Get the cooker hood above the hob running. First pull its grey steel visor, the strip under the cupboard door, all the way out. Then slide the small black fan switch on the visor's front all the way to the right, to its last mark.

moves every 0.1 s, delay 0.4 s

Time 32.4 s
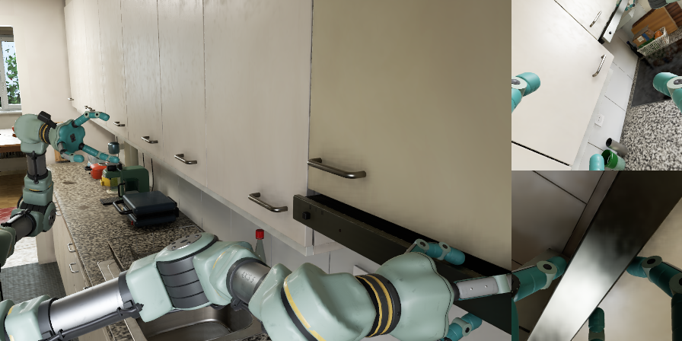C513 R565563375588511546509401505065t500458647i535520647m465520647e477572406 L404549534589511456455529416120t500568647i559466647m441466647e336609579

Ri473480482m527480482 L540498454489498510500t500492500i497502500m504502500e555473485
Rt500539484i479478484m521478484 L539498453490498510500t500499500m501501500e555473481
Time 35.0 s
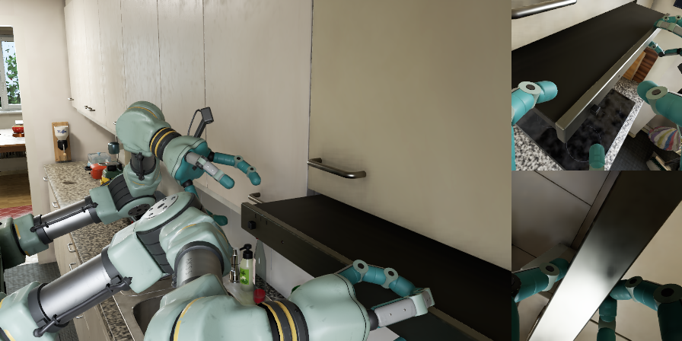C513 R541563362588511547510401505037t500461646i507518641m492518641e470556402 L490554442577543452483442421089t500553647i545474647m455474647e423575517

Rt500529490i494482492m507482492 L493496500
R489497494t500528491i494482493m506482493 L491496499
Rt500527491i495483493m505483493 L491496499
Ri496483494m505483494 L492496499
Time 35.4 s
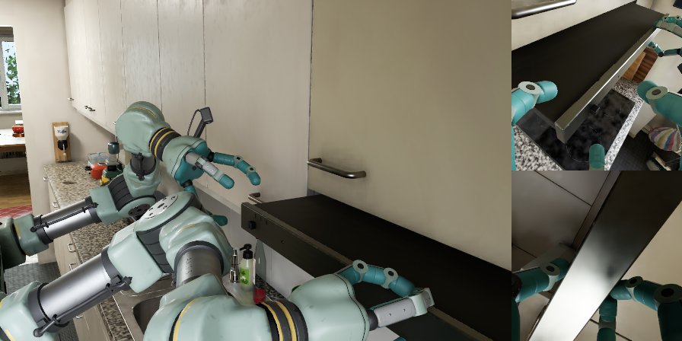C513 R541563362588511547510401505037t500461646i508519641m492519641e470556402 L490554442577542452482442421089t500553647i545474647m455474647e423575517

Rt500526491i497484494m504484494
Ri497484495
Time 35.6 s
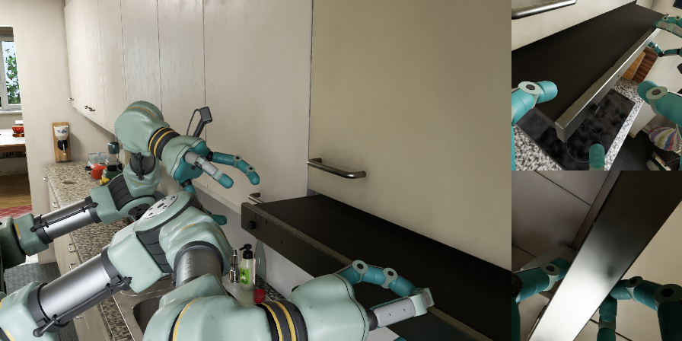C513 R541563362588511547510401505037t500461647i508519641m492519641e470556402 L490553442577542452482442421089t500553647i545474647m455474647e422574517

Rt500525492m503485495
Ri498485496
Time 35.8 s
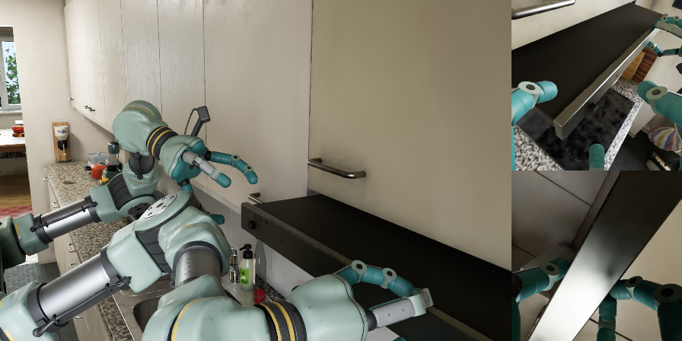C513 R540563362588511547509401505037t500461647i508519641m491519641e470555402 L489553442577542452482442421089t500553647i545474647m455474647e422574518

L497498499
R491497495 L501499499
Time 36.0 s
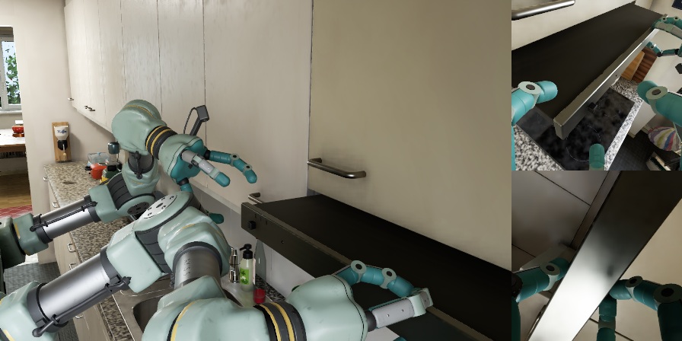C513 R540563362588510547509401505037t500461647i508519641m491519641e470555402 L488553442577542452482442421089t500553647i545474647m455474647e422574518

L507499500
L511499500
L514499500
L514499499
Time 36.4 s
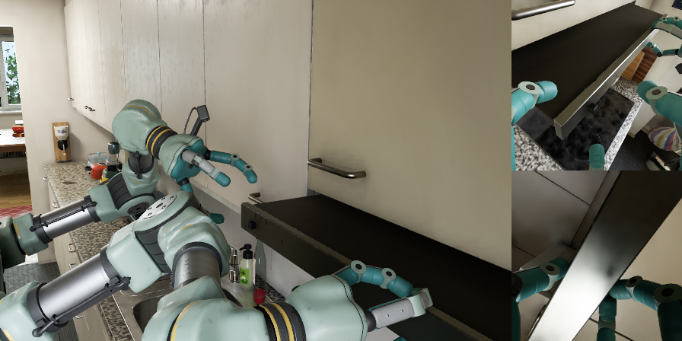C513 R540563362588510547509401505037t500461647i508519641m491519641e470555402 L489553441577542452482442421089t500553647i545474647m455474647e422574518

L513499496
L510498491
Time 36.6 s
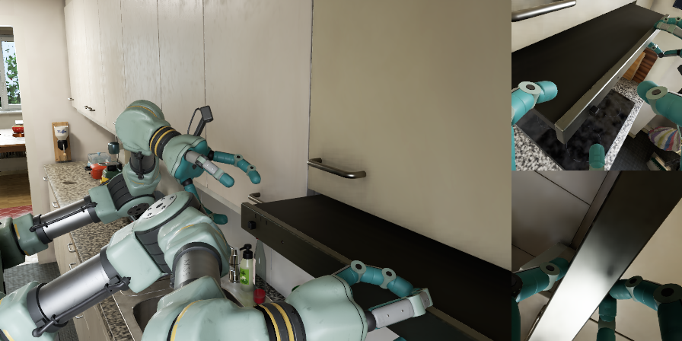C513 R540563362588510547509401505037t500461647i508518641m491518641e470556402 L491553442577543452482442420089t500553647i545474647m455474647e422574517

L508498487
L506498484e502495486
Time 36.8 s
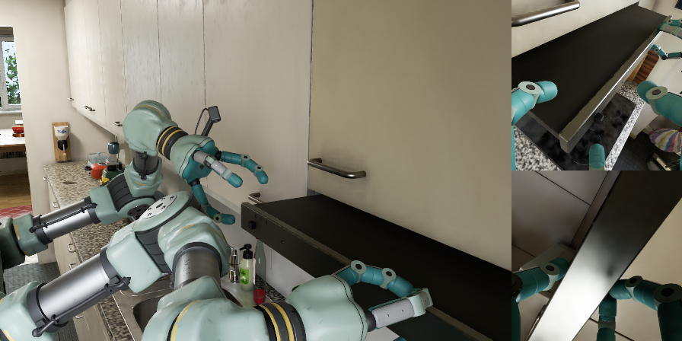C513 R540563362588510547509401505037t500461647i508518641m491518641e470556402 L494553442577543452482442420089t500553647i545474647m455474647e423574516

L505498483
L504497483
